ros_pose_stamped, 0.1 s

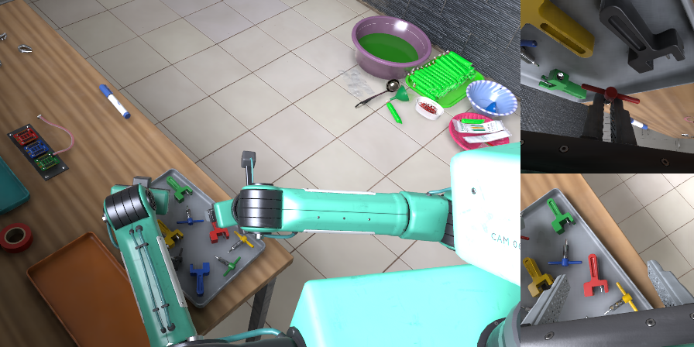R 559 139 94, 57 10 -81, 18 -98 0, 93. L 654 312 45, 69 -12 -71, 19 98 2, 9. Camera -38 265 964, 61 -18 -77, -16 -98 10
right_pose: {position: {x: 0.5590, y: 0.1391, z: 0.0943}, orientation: {x: -0.948, y: -0.087, z: -0.304, w: 0.027}}
right_gripper: {position: 0.0930}
left_pose: {position: {x: 0.6537, y: 0.3116, z: 0.0447}, orientation: {x: 0.094, y: 0.921, z: -0.027, w: 0.377}}
left_gripper: {position: 0.0087}

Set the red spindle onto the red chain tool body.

right_pose: {position: {x: 0.5530, y: 0.1558, z: 0.0813}, orientation: {x: -0.949, y: -0.087, z: -0.303, w: 0.027}}
left_pose: {position: {x: 0.6531, y: 0.3095, z: 0.0603}, orientation: {x: 0.241, y: 0.888, z: -0.018, w: 0.392}}
left_gripper: {position: 0.0000}
